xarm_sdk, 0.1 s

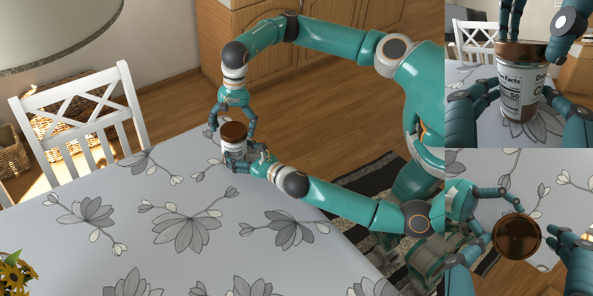R 554 -375 132, 11 8 -99, 64 -77 2, 92, tips 0 -56 145, 12 54 147, -12 54 146. L 552 -350 60, 18 -97 -17, -98 -19 0, 67, tips 0 46 145, 12 -38 147, -12 -37 147. Camera 1017 412 959, -34 -63 -70, -86 51 -5
right.set_servo_cartesian([553.7, -375.0, 132.1, 179.1, -7.8, 40.1])
right.set_gripper_position(623)
right.move_thumb(0.0, -55.9, 145.0)
right.move_index(11.5, 53.7, 146.6)
right.move_middle(-11.5, 53.5, 146.4)
left.set_servo_cartesian([552.0, -350.1, 60.0, -179.8, -80.4, -79.5])
left.set_gripper_position(453)
left.move_thumb(0.0, 46.4, 145.4)
left.move_index(11.5, -38.3, 146.8)
left.move_middle(-11.5, -37.4, 146.7)

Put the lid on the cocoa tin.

right.set_servo_cartesian([553.7, -375.7, 137.6, 179.1, -7.8, 40.1])
right.move_thumb(0.0, -55.5, 145.1)
right.move_index(11.5, 54.5, 146.4)
right.move_middle(-11.5, 53.9, 146.3)
left.set_servo_cartesian([552.0, -350.2, 59.7, -179.8, -80.4, -79.4])
left.set_gripper_position(355)
left.move_thumb(0.0, 32.5, 144.4)
left.move_index(11.5, -27.1, 145.5)
left.move_middle(-11.5, -27.2, 145.4)
